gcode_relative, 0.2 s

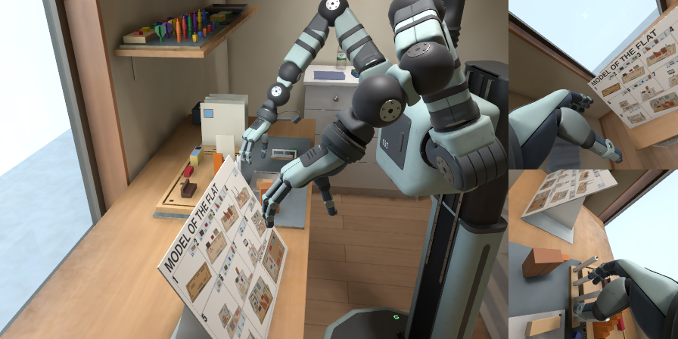R 436 -251 910, 2 1 -100, 83 56 2, 46, tips 13 10 104, 20 68 106, 5 68 105, -8 34 55. L 434 356 1105, 0 0 -100, -100 0 0, 81, tips 13 10 103, 18 -89 104, 3 -89 105, -11 -90 102. Base. Camera 560 887 1458, -9 -88 -46, -99 11 -1

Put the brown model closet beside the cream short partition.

T1 G91 G1 X-8.6 Y23.8 Z-4.7 A-0.1 B0.4 C15.7 S45.9
